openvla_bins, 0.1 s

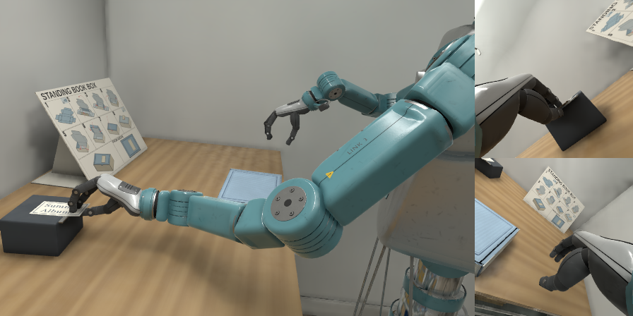R 134 -63 1116, -22 91 35, -93 -30 21, 47, tips 15 16 124, 21 78 126, 4 78 125. L -325 105 728, -86 48 18, 51 81 28, 0, tips 15 -39 124, 21 -53 126, 4 -55 126. Base. Camera 439, 8 -94 -32

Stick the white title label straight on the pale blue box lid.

128 128 128 128 128 128 126 128 128 128 128 128 128 128 128 128 128 128 128 128 128 128 0 128 128 128 128 128 128 128 129 127 128 128 128
